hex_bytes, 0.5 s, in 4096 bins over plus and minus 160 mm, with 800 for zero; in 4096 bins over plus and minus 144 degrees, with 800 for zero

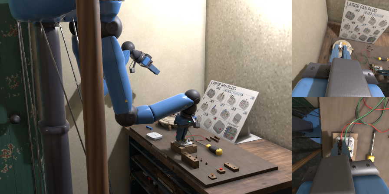R 156 552 1506, -21 94 28, 81 0 58, 13. L 54 290 1890, 69 65 32, 41 0 -91, 15. Base. Camera 638, 0 23 97, 100 2 0

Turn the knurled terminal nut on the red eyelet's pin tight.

7F18327F7716801A7CEC8800800800800800800D77800800800
